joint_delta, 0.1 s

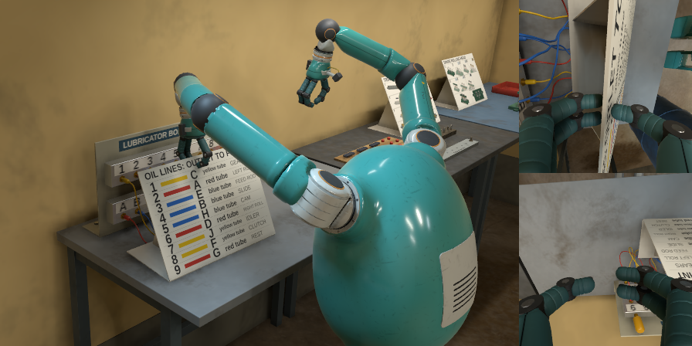R joints 119 78 -69 96 112 -108 -41, 441 -266 384, 15 0 -99, -1 100 0, 24, tips 0 -21 130, 12 20 131, -12 20 131. L joints 123 39 -106 56 131 -95 35, 542 126 241, -19 1 -98, -98 1 19, 8, tips 0 15 129, 12 -10 131, -12 -10 131. Torso joints 473. Base. Camera -653 1229 861, 61 -70 -36, -74 -67 5

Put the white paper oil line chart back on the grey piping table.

R500500500500500500500499t500500500i500500500m500500500 L500500500501500500500524t500511500i500487499m500487499
